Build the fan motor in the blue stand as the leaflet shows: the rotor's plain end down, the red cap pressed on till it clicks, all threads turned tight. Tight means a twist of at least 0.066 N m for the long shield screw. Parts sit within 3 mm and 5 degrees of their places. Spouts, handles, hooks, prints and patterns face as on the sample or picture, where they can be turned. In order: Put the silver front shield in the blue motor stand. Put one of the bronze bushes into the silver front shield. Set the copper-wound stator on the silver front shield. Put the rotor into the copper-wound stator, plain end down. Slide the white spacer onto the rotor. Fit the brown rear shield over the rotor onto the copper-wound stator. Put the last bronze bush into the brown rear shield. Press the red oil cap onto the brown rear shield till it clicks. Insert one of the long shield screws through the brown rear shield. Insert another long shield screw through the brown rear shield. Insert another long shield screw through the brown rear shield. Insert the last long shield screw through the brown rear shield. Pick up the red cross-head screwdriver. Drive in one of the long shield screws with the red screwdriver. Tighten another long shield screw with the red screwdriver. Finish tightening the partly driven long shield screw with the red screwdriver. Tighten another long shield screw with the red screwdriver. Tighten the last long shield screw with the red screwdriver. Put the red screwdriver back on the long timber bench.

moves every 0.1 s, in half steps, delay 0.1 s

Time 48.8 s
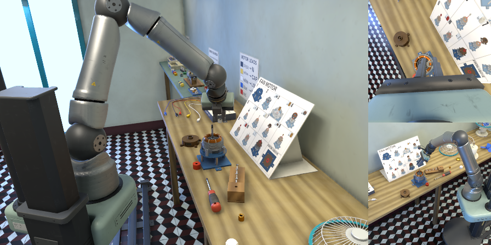C522 R526609515514585552597500475016e446503474

R477508510499506502500
R486512505
R496510501500502500500
hold
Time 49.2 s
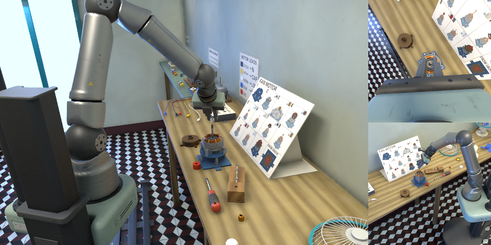C522 R521611517515585551596500471016e444503473

R500502500
hold
hold
hold
R500508500
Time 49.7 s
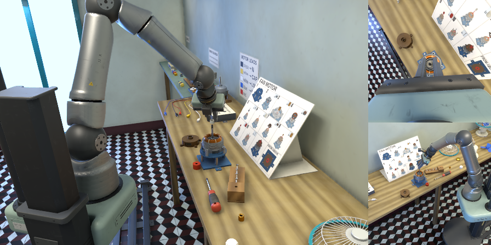C522 R521611517516585551595500470016e444503473

R499516502
R499524502
R500528500
R500534500
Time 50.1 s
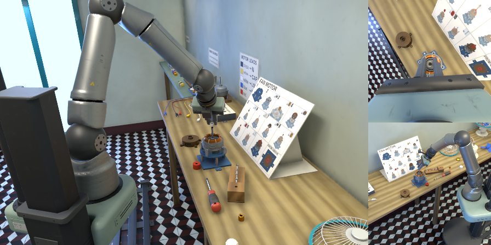C522 R521616517515585551596500470016e447504476

R500538500
R501540498
R501540498
R500530500
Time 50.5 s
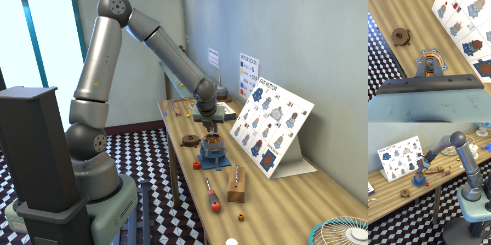C522 R521625517515585551596500470016e451508481

R500520500
R500510500
hold
hold
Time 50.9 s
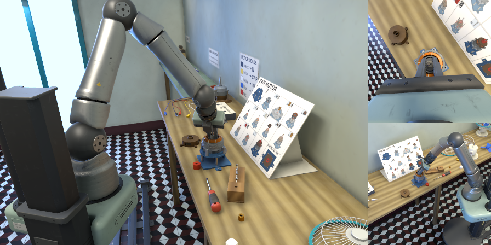C522 R521627517516585551595500470016e453509482

R500500500501500498510
hold
hold
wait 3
R496480491
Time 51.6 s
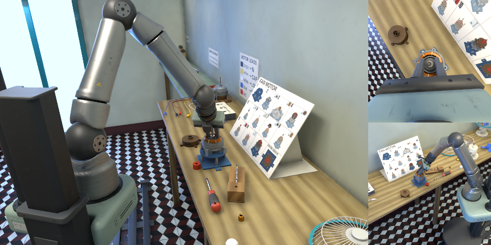C522 R521627517516585551595500470026e453509482

R494458484e472480474
R495438486
R499432498
R501442498
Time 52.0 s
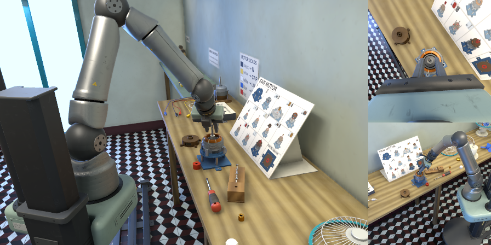C522 R520617515516584551595499470026e446504474

R500460500
R499480502
hold
hold
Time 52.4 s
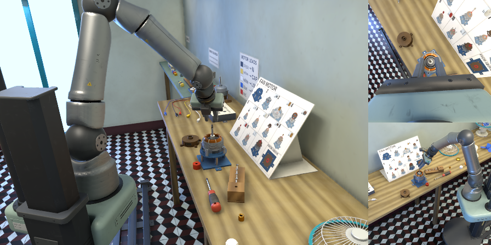C522 R520610514516585551596499470026e443502471

hold
B502501500
B508503500
B517507500
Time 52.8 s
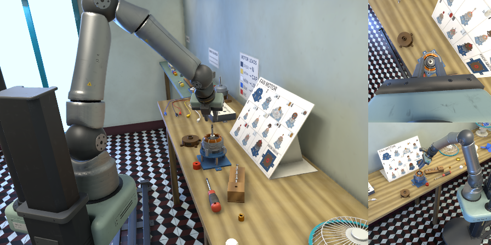C522 R520610516516584551595500470026e443502472

B525512500
R499500502 B533516500
B541519500
B547522501
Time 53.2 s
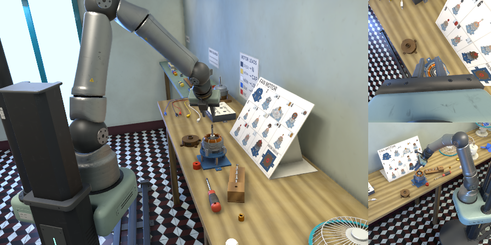C522 R518610531516584551595500470026e441502487

B552525501
B556526500
B559527500
B561529501
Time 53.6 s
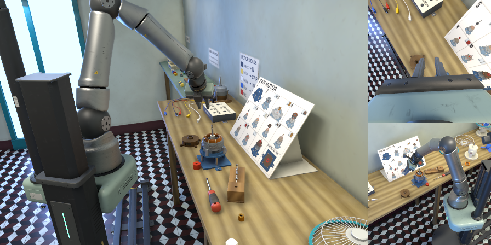C522 R514610558516585551596500470026e437502514

B562529501
B561528500
B558527500
B555526500
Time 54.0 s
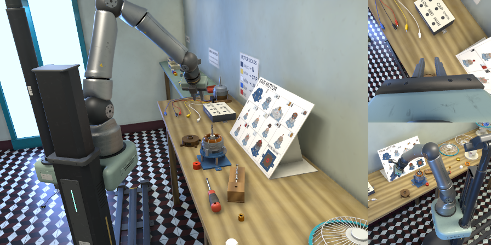C522 R510610588516585551596500471026e433502543

B551524500
B546521500
B539518501
B531515501
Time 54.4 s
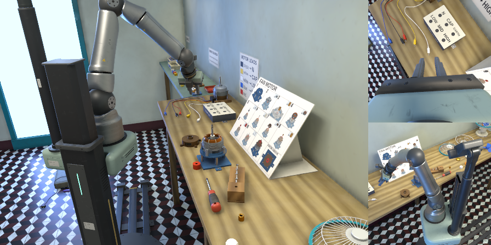C522 R506610610516585551596500471026e429502566

B523511500
B515507500
B507503500
hold
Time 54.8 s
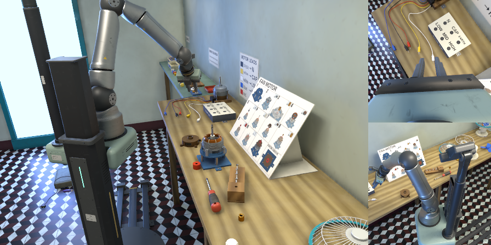C522 R505610618516585551596499471026e428502574

hold
hold
hold
R498508483502500499505
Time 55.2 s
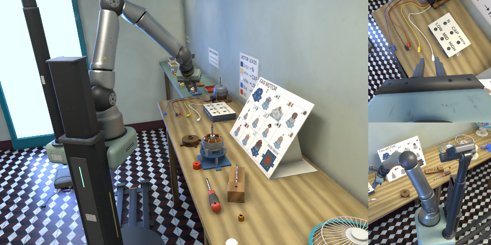C522 R505610618516585551596500471026e428502574

R495518464504498499516
R493530440509498498500
R491538425511496497512
R489540416511496497500
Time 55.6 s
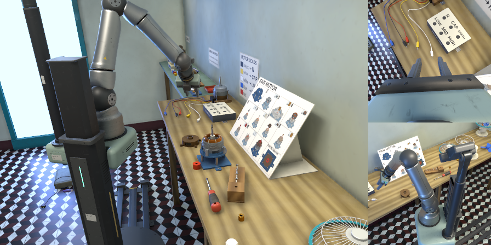C522 R504616606517581556596500472054e433502571

R490542412511496497511
R490544412511496497500
R489544412511496497512
R489544412511496497500
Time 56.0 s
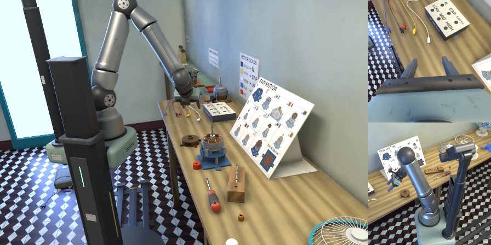C522 R502625587517575564597500475077e446506571

R490544412511496497511
R490544412513496497500
R490542414513496499509e598560475
R490538423511496499500
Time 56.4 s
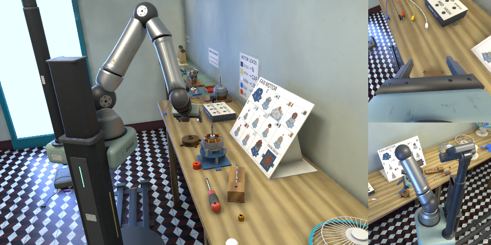C522 R499635567516568571597500477097e467518567

R490532437509496498503
R494522453
R498516470502500499500
R497510487
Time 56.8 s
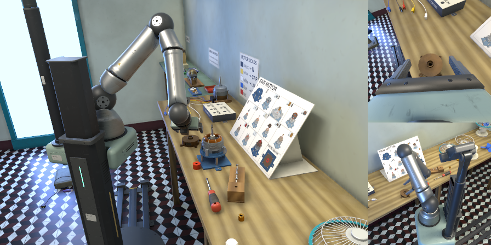C522 R498640557516564575598500479100e478526560

R501506498
hold
hold
R500500500
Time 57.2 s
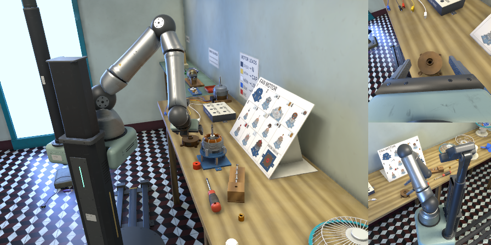C522 R498641556516564575598500479100e479527560

hold
R500504500
R500516506
R503530513
R504538516
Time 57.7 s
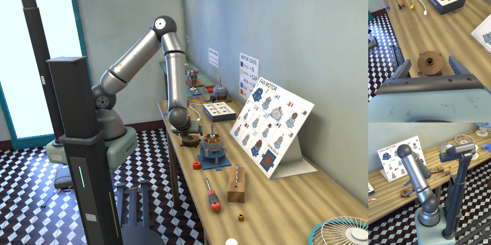C522 R498644558516564575598500479100e481529561

R502536515
R501528513
R502520509
R501510504
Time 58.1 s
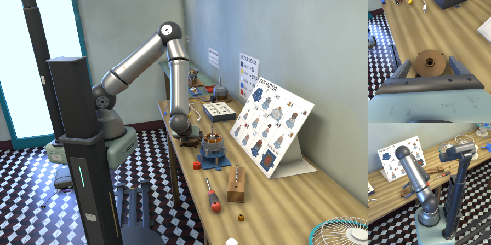C522 R499651561516564575598500479100e485535562

hold
R500500500
R500500500500500500473
hold
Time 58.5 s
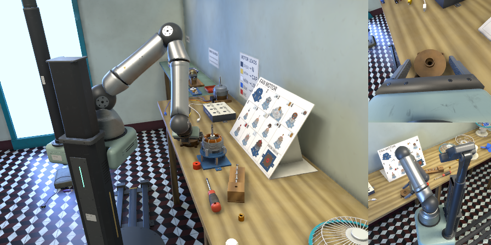C522 R499651561516564575598500479085e485535562

R500500500
hold
hold
R500500500500500500494
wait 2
R503480495500502500500
R508458488500508500500
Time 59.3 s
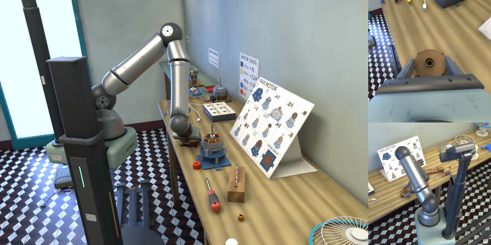C522 R499651561516564575598500479079e484533561

R516438473500520500500e458448493
R524424459500530500500e445438487
R528418452500534500500e436434483
R529422448502536501500e434438482
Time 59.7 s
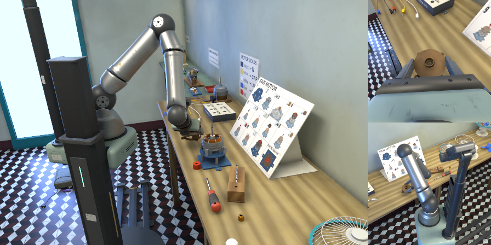C522 R503636554529565571593500462079e472520559

R529428448502536501500
R527434447500536500500
R529438448498536499500
R529442448500536500500
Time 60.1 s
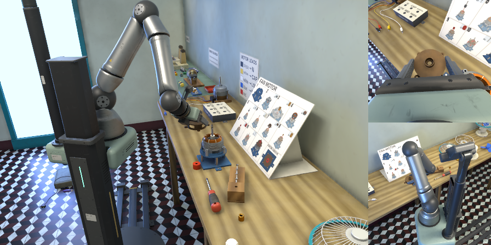C522 R509621542547564560579500439079e458509556

R527444447501536498500
R527446445501536498500
R527456447500536500500
R527470445500536500500
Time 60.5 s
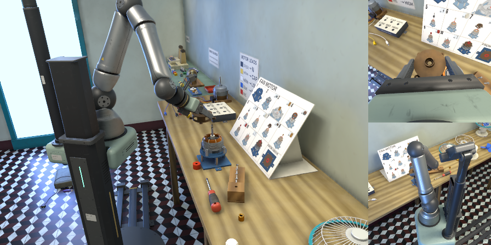C522 R515609530562564545559500419079e445502553

R525488445498536499500
R525506447498536499500
R520518456500530500500
R515526467500522500500
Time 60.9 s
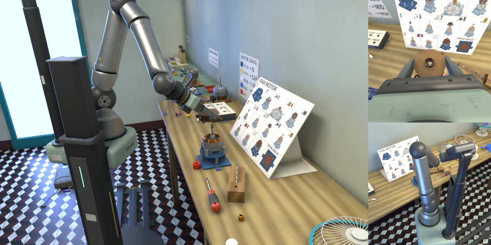C522 R521607518572564527535500406079e446503553

R507530481
R503530495e542520513
R502520501
R499510502500502500500
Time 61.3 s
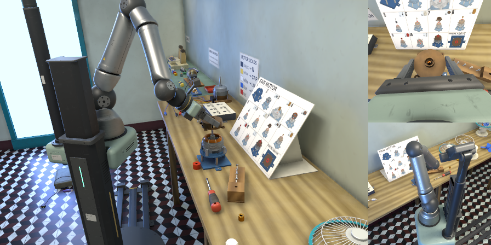C522 R522613515573564522529500404079e454507555

R500504500
hold
R500502500
hold
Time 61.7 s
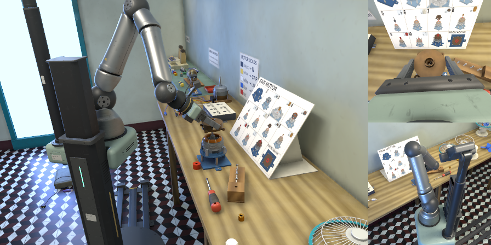C522 R522614515574564521528500404079e455508556

hold
hold
R500506500500498500500
R500514500
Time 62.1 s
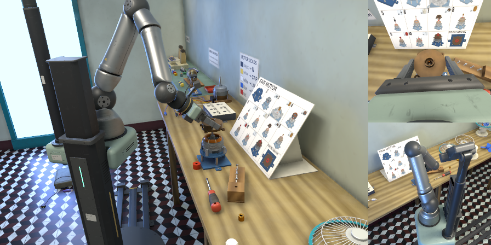C522 R522615515573564522529500404079e456508556

R502518501
R499518502
R500524500
R500530500
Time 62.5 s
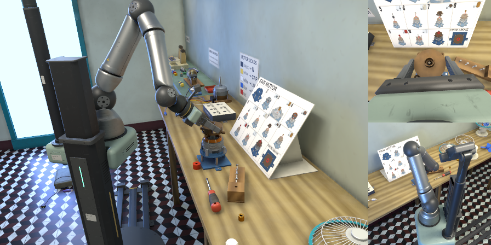C522 R522619515573564522529500404079e461511556

R500532500
R500528500
R500520500
R500514500
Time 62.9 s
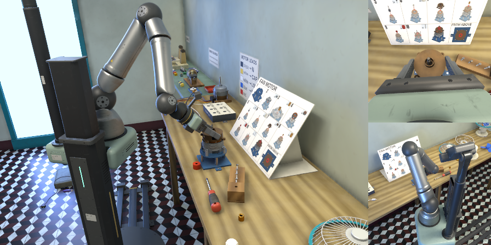C522 R523626515573564522529500404079e467516556

hold
R500502500
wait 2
R500500500500500500510
hold
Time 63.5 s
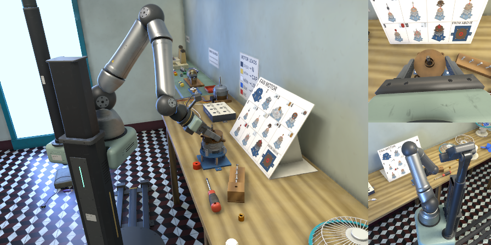C522 R522626515573564522529500404079e468516556

hold
hold
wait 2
R492482498
R485460496
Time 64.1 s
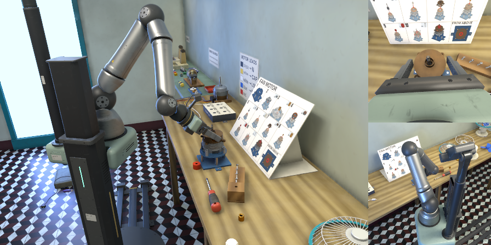C522 R522626515573564522529500404089e467515556

R485438496
R491428494500500500496
R498438477500502500500e438466492
R504458454500504500490
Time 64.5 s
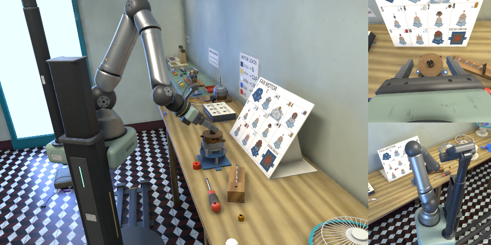C522 R520612514574564522529499404085e451505554

R511490428501506498500
R510514408501506496491
R512526400501508496500
R512526400501508496490
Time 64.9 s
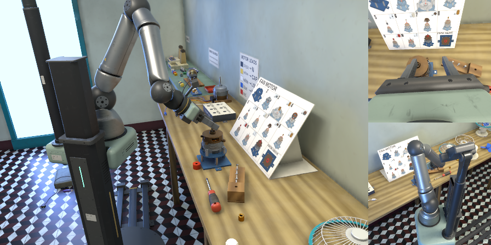C522 R522612497575563519524500403066e463512546

R511526399501508498500
R513526398501508498491
R512524400501508496500e550554437
R511526399499508496492e544556435
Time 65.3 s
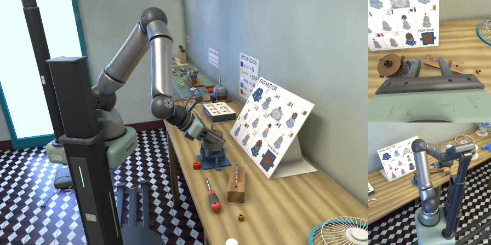C522 R524617474578561515519500402047e476524532

R512530402499508498500e535556433
R510532403501508498495e526556433
R510538408501508496500e523558432
R510544409499508496500e519560430
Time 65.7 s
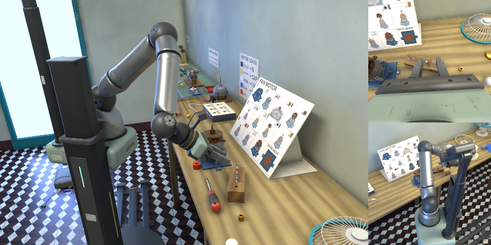C522 R527624453579560511513500401034e483537517

R511552414499508498500e514564433
R509556420501508498500e509566436
R509554430501506498500e505562443
R507548442499506498500e502554453
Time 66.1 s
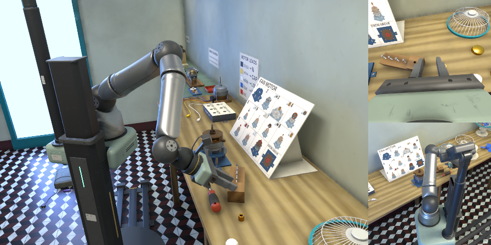C522 R529635434581558507508500400034e485551503

R505536458
R503522472
R502512486500502500500
R503506497
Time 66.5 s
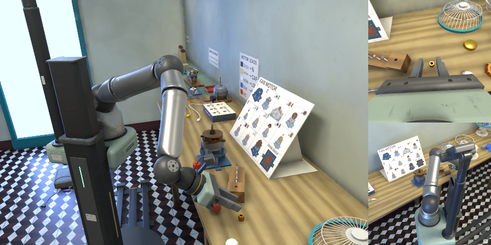C522 R530642426582558505506500400034e484557497

hold
R500502500
hold
hold
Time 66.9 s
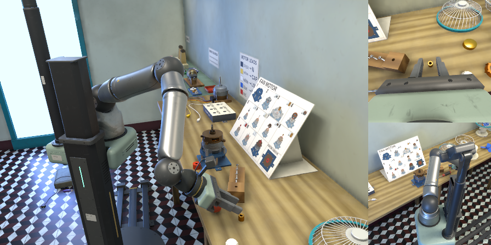C522 R531643426582558504505500400034e485557497

R504512501
R510524501
R515528500
R512524501
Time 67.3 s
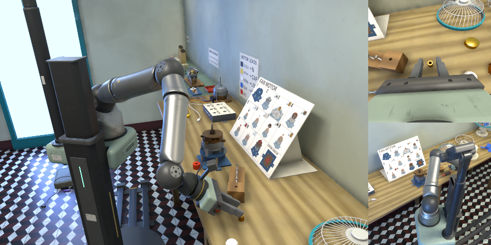C522 R532647426582558504505500400034e485560496

R510520501
R506516500
hold
R502502501
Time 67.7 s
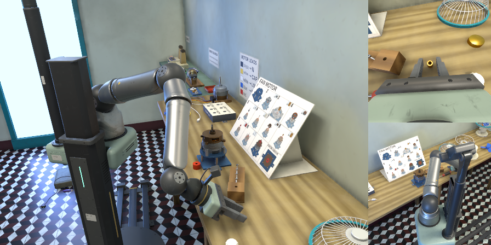C522 R534651426582558504505500400034e486563496

R502500501500500500475
hold
hold
hold
hold
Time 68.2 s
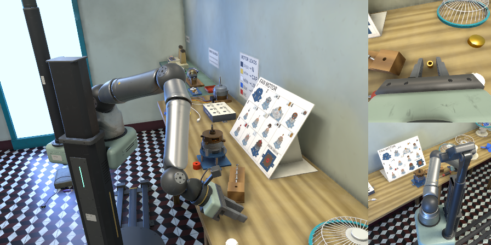C522 R534651426582558504505500400019e486563496

hold
hold
hold
R498480508
R496460522500498500500e504470524
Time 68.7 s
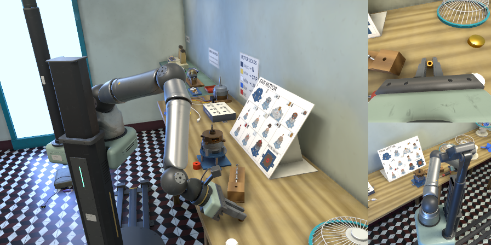C522 R534649427582558504505500400016e486561497

R493446550500496500500
R492442575500494500500
R488442590500492500500
R486448598500490500500e494432569
